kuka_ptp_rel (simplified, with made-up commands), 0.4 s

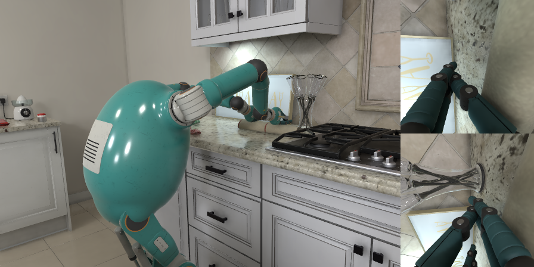R joints 133 31 -138 80 -164 46 142, 782 -73 985, 97 8 -23, -23 -3 -97, 0, tips 0 19 145, 12 10 155, -12 11 156. L joints 110 42 -90 78 -144 59 -93, 763 87 953, 85 5 -52, -52 -2 -85, 0, tips 0 -29 138, 12 -28 158, -12 -24 158. Torso joints 419. Base. Camera -585 -1148 1242, 58 79 -19, 80 -60 -3

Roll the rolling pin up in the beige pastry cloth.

R: PTP_REL {A1 0.10, A2 1.00, A3 1.19, A4 0.47, A5 0.23, A6 0.00, A7 -1.55}
R: SET_index({index_x 0.0, index_y -1.2, index_z -0.6})
R: SET_middle({middle_x 0.0, middle_y -1.1, middle_z -0.1})
L: PTP_REL {A1 0.50, A2 0.26, A3 0.15, A4 0.36, A5 0.58, A6 0.36, A7 -0.37}
L: SET_thumb({thumb_x 0.0, thumb_y -6.0, thumb_z -8.6})
